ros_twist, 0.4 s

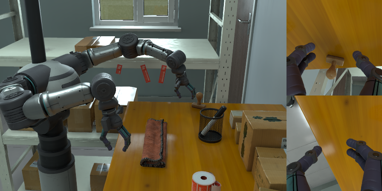R 420 -260 152, 18 2 -98, 98 9 18, 33, tips 0 -22 96, 8 21 97, -8 22 97. L 477 292 100, 24 19 -95, -96 19 -20, 50, tips 0 31 96, 8 -30 97, -8 -30 97. Camera 747 -914 589, -33 87 -37, 93 36 0

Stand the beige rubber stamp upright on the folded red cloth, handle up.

right_twist: {linear: {x: 0.000, y: 0.000, z: 0.000}, angular: {x: 0.00, y: 0.00, z: 0.00}}
right_gripper: {position: 0.033}
right_thumb: {thumb_x: 0.000, thumb_y: 0.000, thumb_z: 0.000}
right_index: {index_x: 0.000, index_y: 0.000, index_z: 0.000}
right_middle: {middle_x: 0.000, middle_y: 0.000, middle_z: 0.000}
left_twist: {linear: {x: 0.016, y: 0.145, z: 0.005}, angular: {x: 0.32, y: -0.28, z: -0.51}}
left_gripper: {position: 0.050}
left_thumb: {thumb_x: 0.000, thumb_y: 0.000, thumb_z: 0.000}
left_index: {index_x: 0.000, index_y: 0.000, index_z: 0.000}
left_middle: {middle_x: 0.000, middle_y: 0.000, middle_z: 0.000}
